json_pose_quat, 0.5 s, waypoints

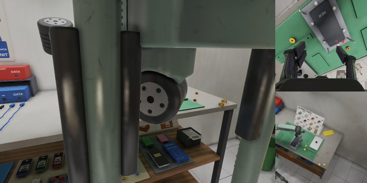R 627 -110 129, -1 0 -100, 51 86 0, 84. Base. Camera -58 154 284, 90 -33 -28, -34 -94 1
{"arm": {"position": [0.627, -0.110, 0.129], "rotation": [0.003, -0.267, -0.964, 0.001], "gripper": 0.084}, "base": [0.000, 0.000, 0.000]}

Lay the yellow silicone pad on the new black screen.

{"arm": {"position": [0.627, -0.110, 0.128], "rotation": [0.002, -0.266, -0.964, 0.001]}, "base": [0.003, -0.015, 0.000]}
